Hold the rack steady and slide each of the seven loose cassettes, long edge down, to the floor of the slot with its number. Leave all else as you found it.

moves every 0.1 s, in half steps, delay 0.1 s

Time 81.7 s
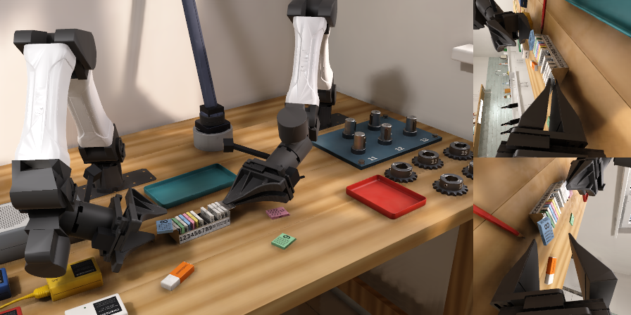C526 R462628443586545523544411509053 L491633464440540431532591526006

R508504510
hold
hold
R506502505
hold
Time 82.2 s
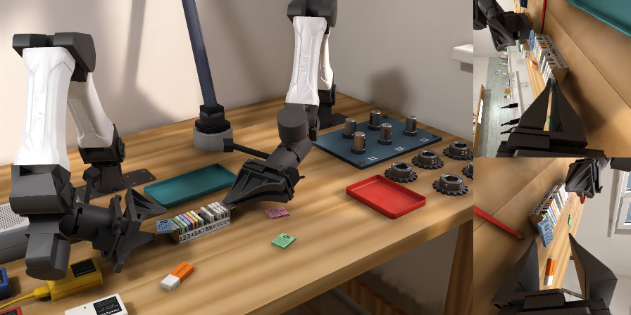C526 R462628444587544524542410510053 L491633464440540431532591526006

hold
R511502501504502495500
R514504498506504496500
R516504499
R516504499506504496460
R513504500506502496460
R511504501506502496460
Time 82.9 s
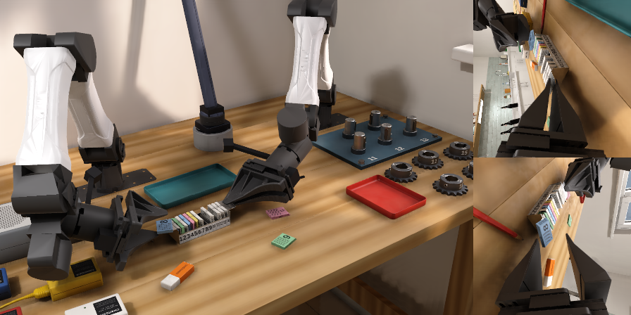C526 R463628443587543524542410510022 L491633464440540431532591526006

R510504502506502496478
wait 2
R508502502
R508492502503502497500
R508482502501502498500
R504478500498500510500
R501474498492498523500
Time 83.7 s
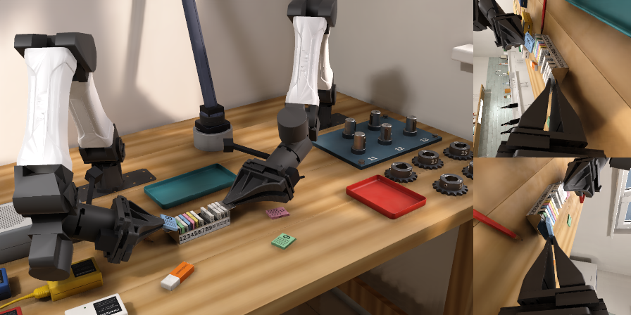C526 R464627443587543524542410509005 L491633464440540431532591526006

R501460489479498541500
R504452482464496558500
R511460490456498572500
R523476502452500581500
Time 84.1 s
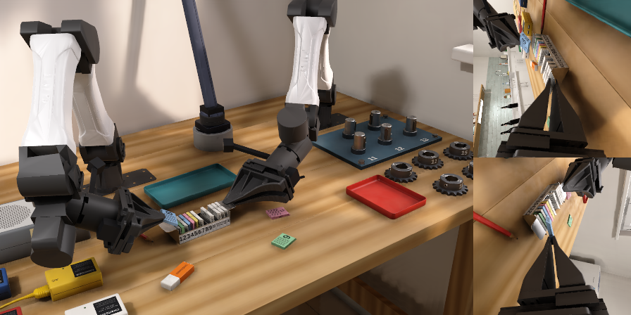C526 R465622443581554522552416517005 L491633464440540431532591526006

R533492511447504588500
R537504519446506590500
R539506520445510591500
R538500513441510590500
